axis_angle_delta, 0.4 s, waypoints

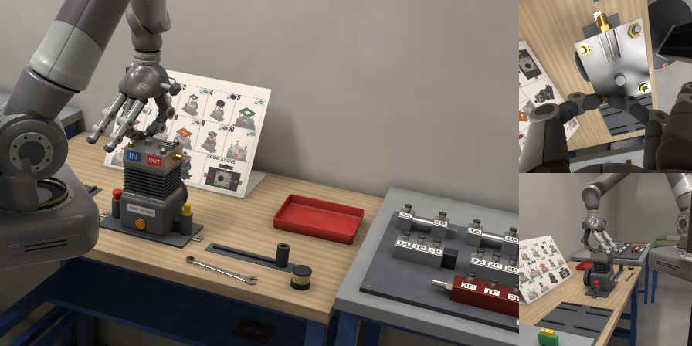R 386 314 992, 0 0 -100, -94 -34 0, 10, tips 0 -20 158, 30 124 157, 0 14 160, -30 125 157. Base. Camera -183 -1186 1596, 47 79 -39, 88 -47 9

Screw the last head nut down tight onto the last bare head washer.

position: 0.0 0.0 -0.1; rotation: -0.63 -0.52 -0.58 0.1; gripper: 0.0; thumb: 0.0 2.3 -1.4; index: 0.0 -1.2 0.9; middle: 0.0 -3.1 -2.4; ring: 0.0 -1.2 0.9
base: 0.0 0.0 0.0
